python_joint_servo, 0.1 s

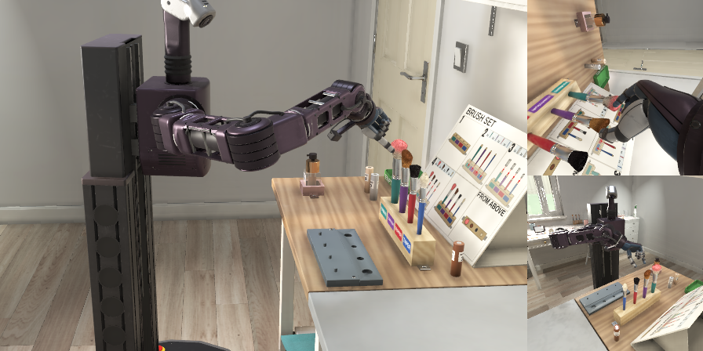R joints 100 56 -85 106 100 -45 -61, 550 -110 227, 71 8 -70, -11 99 0, 29, tips 13 10 105, 13 66 105, 5 36 62, -8 34 55, -18 33 50. Torso joints 558. Base. Camera 351 -1564 637, -5 95 -32, 100 6 1
arm.servo_j([1.745, 0.971, -1.479, 1.858, 1.753, -0.790, -1.061])
arm.gripper.move(0.029)
arm.move_thumb(0.013, 0.010, 0.105)
arm.move_index(0.013, 0.066, 0.105)
arm.move_middle(0.005, 0.036, 0.062)
arm.move_ring(-0.008, 0.034, 0.055)
arm.move_little(-0.018, 0.033, 0.050)
torso.move(0.558)
base.move(0.000, 0.000, 0.000)

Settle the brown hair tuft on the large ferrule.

arm.servo_j([1.730, 0.950, -1.477, 1.821, 1.758, -0.786, -1.094])
arm.gripper.move(0.026)
arm.move_thumb(0.013, 0.012, 0.105)
arm.move_ring(-0.008, 0.034, 0.056)
